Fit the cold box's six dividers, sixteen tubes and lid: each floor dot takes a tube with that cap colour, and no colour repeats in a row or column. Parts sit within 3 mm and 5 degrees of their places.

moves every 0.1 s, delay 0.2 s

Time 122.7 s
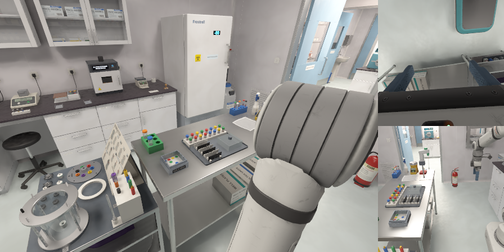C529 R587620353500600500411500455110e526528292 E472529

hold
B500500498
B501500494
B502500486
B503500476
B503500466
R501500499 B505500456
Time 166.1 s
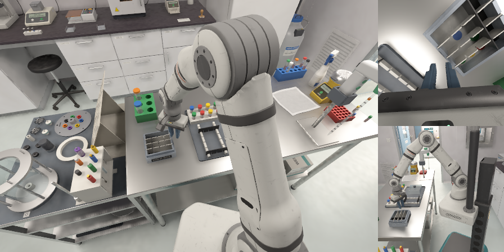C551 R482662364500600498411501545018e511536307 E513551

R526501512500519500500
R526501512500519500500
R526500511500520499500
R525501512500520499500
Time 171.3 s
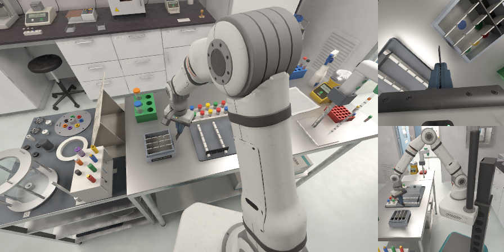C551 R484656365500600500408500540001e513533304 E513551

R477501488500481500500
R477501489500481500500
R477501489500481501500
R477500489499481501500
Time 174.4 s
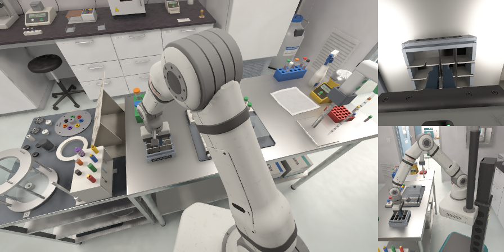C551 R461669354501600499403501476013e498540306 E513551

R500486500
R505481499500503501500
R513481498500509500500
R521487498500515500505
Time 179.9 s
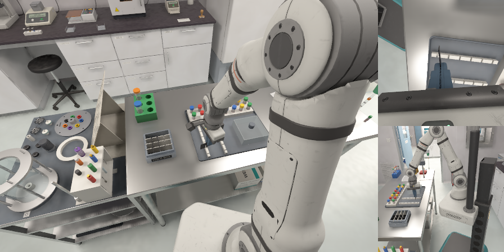C551 R514657350500600500455500589001e528525293 E513551

R477500502500481500500
R477501503499481500500
R476500503500481500500
R476499503500480500500
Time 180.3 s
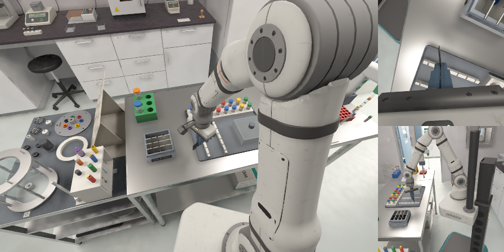C551 R503657351500600500430500571001e522526295 E513551

R476499503500480500500
R477500503500481501500
R477500503500481501500
R477500503500481500500
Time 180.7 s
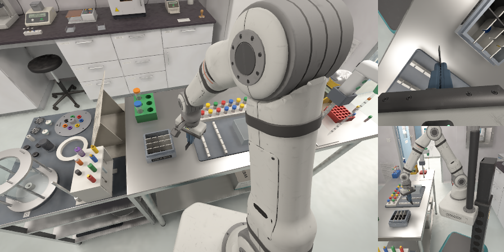C551 R494657352500600500413500549001e518528296 E513551

R476500503500480500500
R476500503500480500500
R477499503500481500500
R477499502500481500500
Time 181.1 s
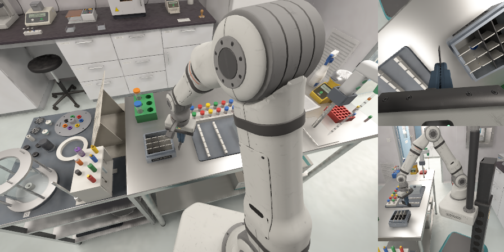C551 R484657354500600500403500522001e513530298 E513551

R476500503500481501500
R477500503500481501500
R478500503500481500500
R481499502500484500500
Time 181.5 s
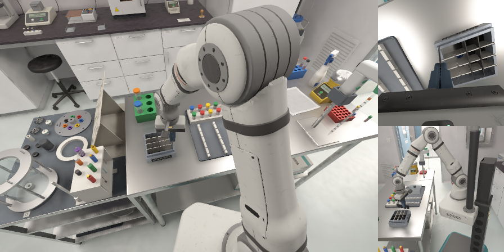C551 R476657355500600500400500499001e510531299 E513551

R485499501500488500500
R491500501500492500500
R495500501
hold
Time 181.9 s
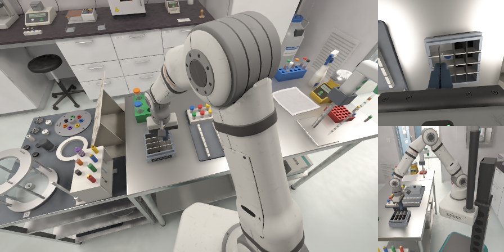C551 R468657356500600500402500478001e506533300 E513551

hold
hold
R500503500
R500507499499499500500
R500509499
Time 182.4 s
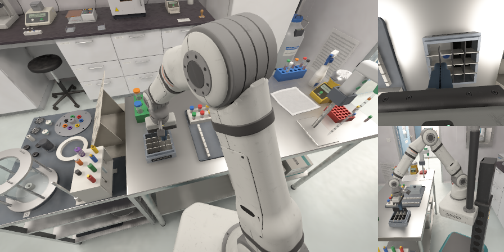C551 R468657356500600500403500476001e505534301 E513551

R500510500
R501514500
R501518500
R500517500
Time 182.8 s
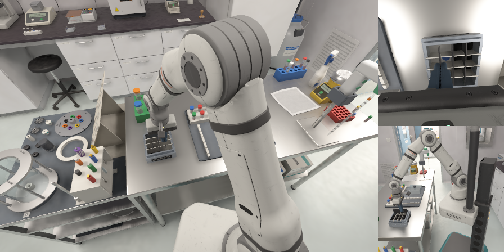C551 R468660356500600499403500475001e504535302 E513551

R500514499
R500510499
R500506500
R500503500
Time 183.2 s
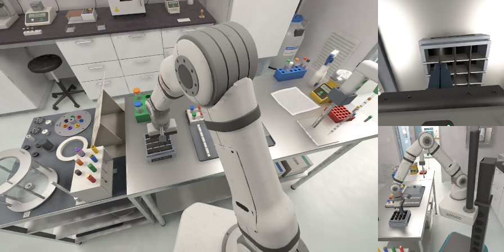C551 R468667356500600499403500475001e501538306 E513551

hold
hold
R500501500500500500512
hold
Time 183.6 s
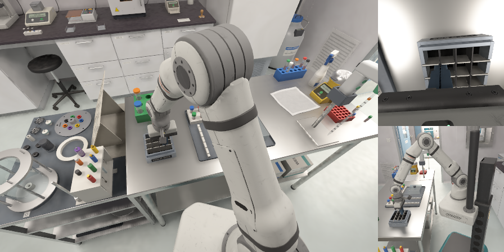C551 R468669356500600499403500475001e501539306 E513551

hold
R500500500
hold
hold
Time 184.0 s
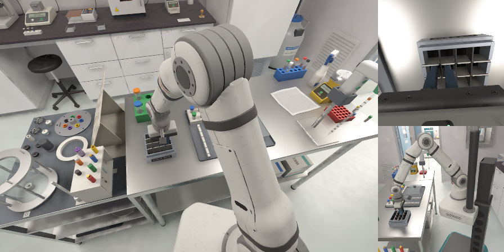C551 R468669356500600499403500475013e501539307 E513551

R500495500
R500487500
R505480507500497500500
R513479520500492500500
R521484535500487500524
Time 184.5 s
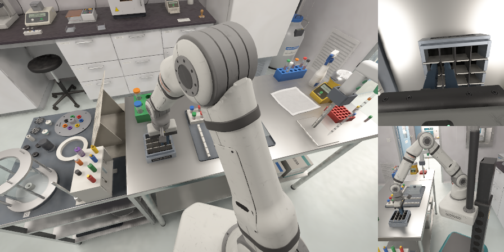C551 R468664357500600499403500474013e503537305 E513551

R526491544500483500500
R528496548500481500500
R528497548501480500500
R529497548501480500500
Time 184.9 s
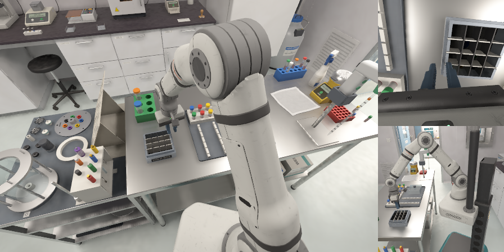C551 R477660370500600499410500456023e507538308 E513551

R529497548501480500500
R529497548500481500500
R528497548501481500500
R526497544501483500500
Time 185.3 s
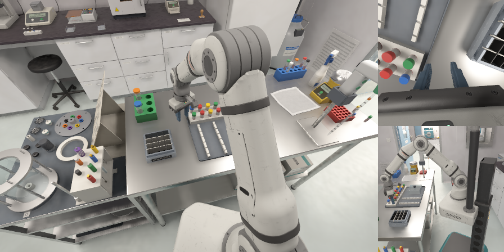C551 R489659390500600499426499433037e513543318 E513551

R521498535501486500500
R515499524501490499500
R508499513501494499500
R504499506500497500500
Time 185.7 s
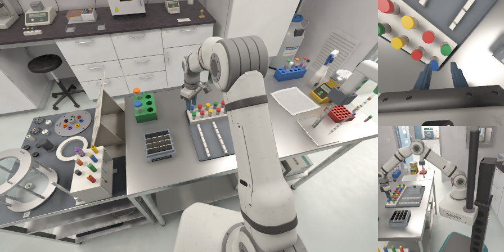C551 R499658406500600499443499418037e518551328 E513551

hold
hold
hold
hold
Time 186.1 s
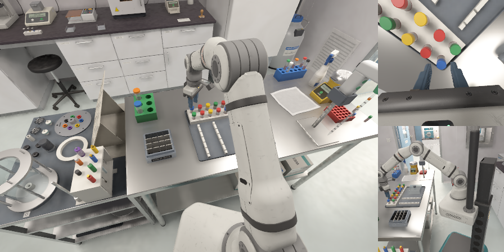C551 R501658409500600499446499416037e519553330 E513551

hold
R499506500
R499513501501500499500
R499520501
R500520500
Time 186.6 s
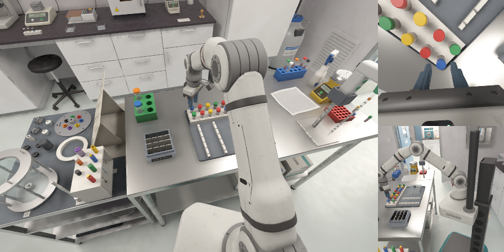C551 R500659409500600500446500416037e518554331 E513551

R500515500
R500508500500500500480
R500504500
hold
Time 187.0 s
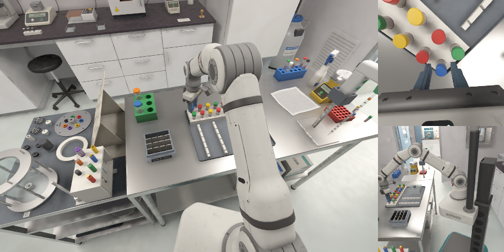C551 R500666409501600500446501416037e518557333 E513551

hold
R500500500
hold
hold
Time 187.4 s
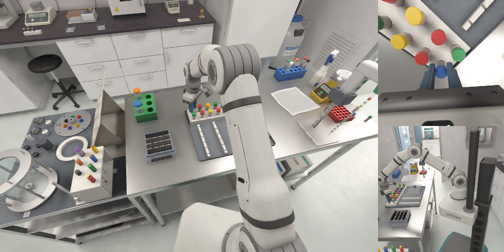C551 R500667409501600500446500416021e518557333 E513551

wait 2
R500494500
R500487499
R500478499
R499472498
R492466493
R483465484
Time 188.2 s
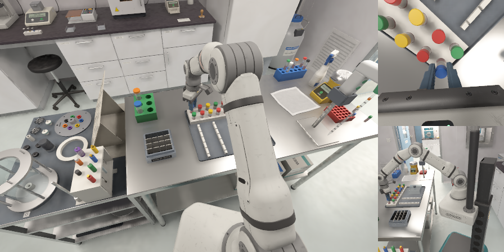C551 R500662409501600500446500416021e518555331 E513551

R471476474
R463490467
R460499465499499500500
R460500464
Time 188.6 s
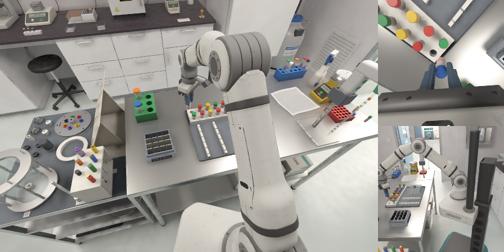C551 R494650404501600500446501416021e516548324 E513551

R460501463499499501500
R459501463
R459501464
R460501464
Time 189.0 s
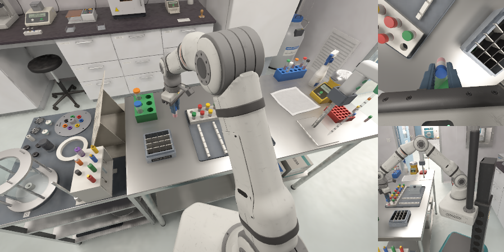C551 R477650389501600500447500415021e509543316 E513551

R460501464499499500500
R462501465
R468501471
R476501479
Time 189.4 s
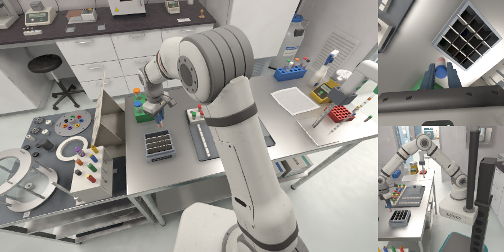C551 R458650373501600499448500415021e500540307 E513551

R486500488
R493500493
R497499497
hold
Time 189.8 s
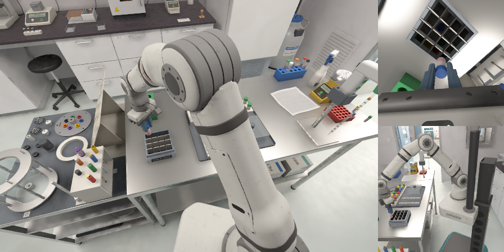C551 R450651365501600499448500415021e497540305 E513551

hold
hold
R500504501501499500500
R500509501
R500514500
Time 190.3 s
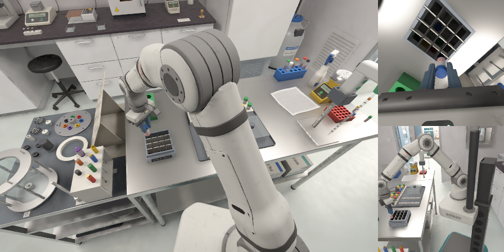C551 R449651365501600499448499415021e496540305 E513551

R500517500
R500520500
R500520500
R500517500
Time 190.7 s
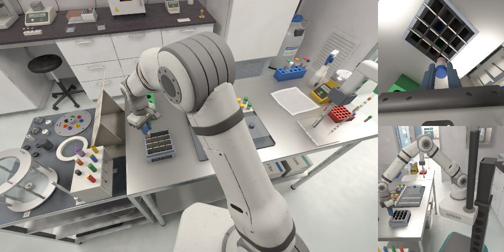C551 R449657365501600500449500414021e494543307 E513551

R501512500
R500506500
hold
hold
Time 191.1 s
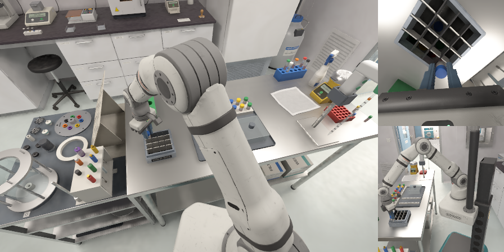C551 R449663365501600500449500414021e493545309 E513551

R500501499500500500510
R500501499500500500507
hold
hold
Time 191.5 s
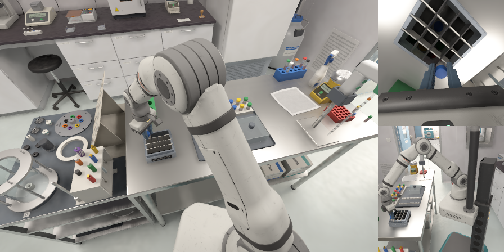C551 R449663365501600500448500414021e493545309 E513551

hold
hold
R500494500
R500485500
R508479504
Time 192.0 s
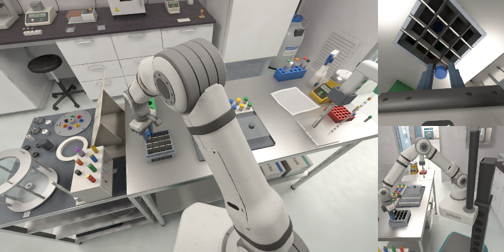C551 R449663365501600500449500414028e493545309 E513551

R522480512
R536487519500500500509
R544495524
R548501525
